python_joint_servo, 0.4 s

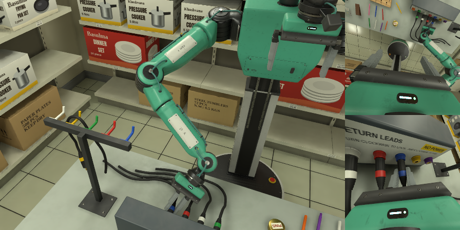R joints 73 33 -112 87 20 -75 -102, 711 -281 75, 66 -44 -61, -10 -86 51, 21. L joints 123 12 -92 74 -60 103 -115, 579 -6 603, 0 0 -100, 0 -100 0, 110. Torso joints 796. Camera 1217 -135 921, -75 -21 -63, -27 96 1
right.servo_j([1.280, 0.578, -1.955, 1.519, 0.356, -1.303, -1.784])
right.gripper.move(0.021)
left.servo_j([2.141, 0.207, -1.602, 1.284, -1.055, 1.802, -2.011])
left.gripper.move(0.110)
torso.move(0.796)

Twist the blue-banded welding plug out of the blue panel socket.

right.servo_j([1.285, 0.460, -2.036, 1.430, 0.343, -1.485, -1.909])
right.gripper.move(0.000)
left.servo_j([2.140, 0.208, -1.602, 1.285, -1.055, 1.802, -2.011])
